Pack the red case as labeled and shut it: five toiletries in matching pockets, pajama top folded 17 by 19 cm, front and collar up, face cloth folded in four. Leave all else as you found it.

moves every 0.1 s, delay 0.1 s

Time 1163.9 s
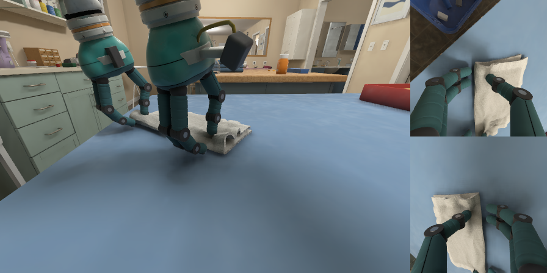C524 R499523309518596521439527425025t500478645i512520646m488521647e554430302 L462523339517596521561473575024t500521646i512480646m488479646e389454288 E500524

R494500493495500505500 L494500493495500504500
R494499492495500504500 L493500493494500505500
R493500491494500504500 L493500492494500505500
R493500492494501505500 L493500491494500505500
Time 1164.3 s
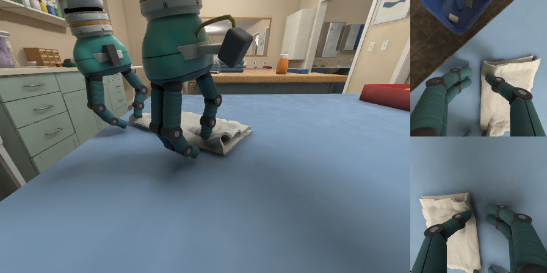C524 R497523306511598513438517424025t500478645i512520646m488520647e556431302 L459523335511599513562483576024t500521646i512480647m488480646e391453289 E500524

R493500492494500505500 L493499491494500505500
R494500492495500504500 L494499492495500504500
R495499494496500503500 L496499495496500503500
R497499496497500503500 L497499497496500503500
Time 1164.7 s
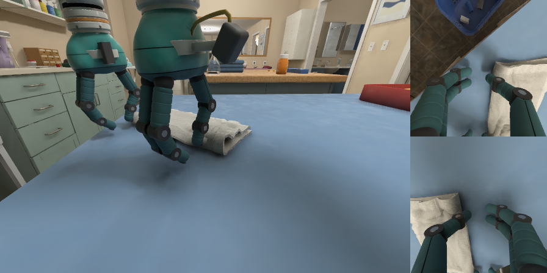C524 R494523302505600506437508423025t500478645i512520646m488520647e558433303 L457523332505600506563492577024t500521646i512480647m488480646e391453289 E500524

R499497499497499502500 L498498498497499502500
R501495500498499501500 L499495498498499502500e504494502
R502491502499498501500 L499490499499498501500
R503487504499496501500 L499487499499496501500
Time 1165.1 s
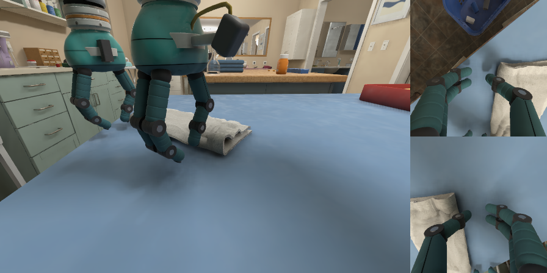C524 R493521301502600502438503422025t500478645i512520646m488520647e561433303 L456521330501600501562498578024t500521646i512480647m488480646e393451290 E500524

R504484505499495501500 L499485499499495501500
R504481507499494501500 L499481499499494501500
R505480508499494500500 L500479499500493500500
R506480509499494500500 L501480500500494500500
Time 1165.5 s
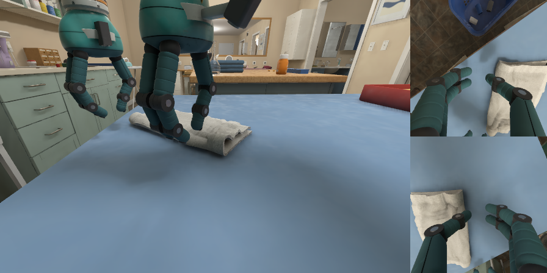C524 R495514304500600500444500417025t500478645i512520646m488520647e566431302 L455514330500600500556500583024t500521646i512480646m488480646e392447289 E500524

R504487506 L501487500
L500495501500499500500
L500500500
hold
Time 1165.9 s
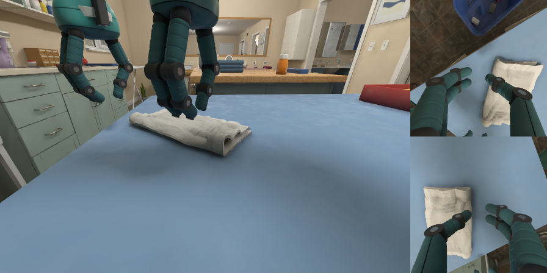C524 R496510306500600500448500415025t500478645i512520646m488520647e567430301 L455510330500600500552500585024t500521646i512480647m488480646e393446289 E500524

R500500500500499500500t500496500i500505500m500505500 Lt500504500i500496500m500496500
R502499503501497500500t500487500i500513500m500513500 L500500499499497501500t500513500i500487500m500488500
R503499506501495500500t500487500i500513500m500513500 L500499498499494501500t500513500i500486500m500487500
R504499508501493500500m500510500 L501499497500493500500t500510500
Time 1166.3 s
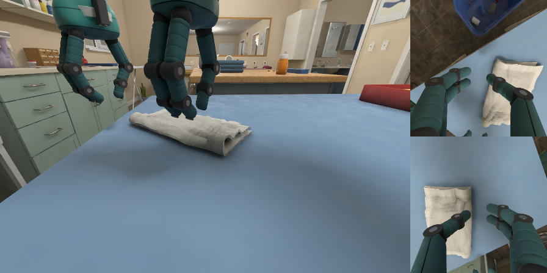C524 R497509306500600500450500414032t500475645i512524646m488524647e568430301 L455510329500600500551500586031t500525646i512477647m488476646e393446289 E500524

R504500510500492501500i500505500 L501499497500493500500i500495500
R504500511500491501500 L501499497500491500500
R504500512500490500500 L502500496500490499500
R504500514500489500500 L503500495500489499500
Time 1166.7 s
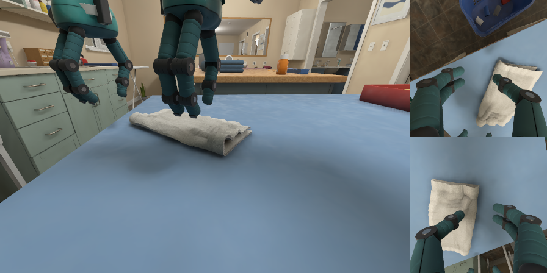C524 R499509311499600501462500408051t500465645i512534646m488533647e570432301 L456509328500600500538500592051t500535646i512466647m488466646e392446288 E500524

R504500516500488501500 L504500495500488499500
R504500517501487501500 L505500495500486499500e502496500
R503500518501486501500 L506500495500485499500
R502500518500485501500 L507500495500485499500
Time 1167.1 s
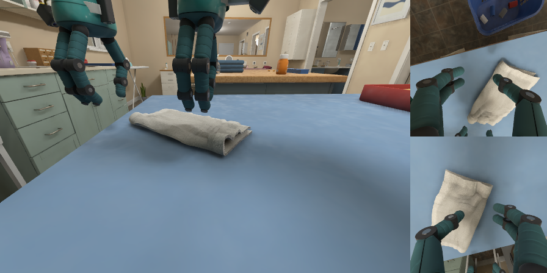C524 R500509318498600501480501402052t500465645i512534646m488534647e572435302 L458509326502600500520500598051t500535646i512466647m488466646e393444288 E500524

R501500519500484501500 L508500496500485499500
R501501519500484501500 L510501496500485499500
R501500518500484501500 L511500497500484499500
R500500517500484501500 L511500497500484499500
